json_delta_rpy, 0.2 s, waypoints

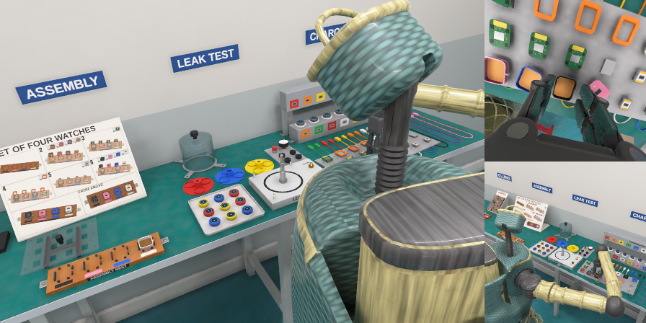R 626 -311 832, 1 0 -100, 31 -95 0, 46. Base. Camera -399 285 1459, 87 -8 -49, -15 -98 -11

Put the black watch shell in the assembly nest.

{"arm": {"position": {"x": -0.1, "y": 0.5, "z": -4.9}, "rotation": {"roll": -0.3, "pitch": 0.2, "yaw": 0.2}}}
